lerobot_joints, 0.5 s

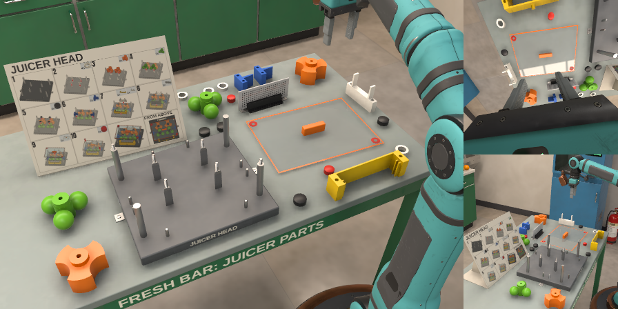R joints 16 -7 88 0 99 -16, 550 -138 319, 1 0 -100, 0 100 0, 58. Base. Camera -253 559 884, 66 -32 -68, -45 -89 -1
{"j1.pos": 15.9, "j2.pos": -7.2, "j3.pos": 88.3, "j4.pos": 0.3, "j5.pos": 98.5, "j6.pos": -15.9, "grip.pos": 52, "forward.pos": 0.0, "left.pos": 0.0, "turn_left.pos": 0.0}

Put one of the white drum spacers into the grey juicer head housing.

{"j1.pos": 26.0, "j2.pos": -13.0, "j3.pos": 106.2, "j4.pos": 0.2, "j5.pos": 86.4, "j6.pos": -26.0, "grip.pos": 52, "forward.pos": 0.0, "left.pos": 0.0, "turn_left.pos": 0.0}
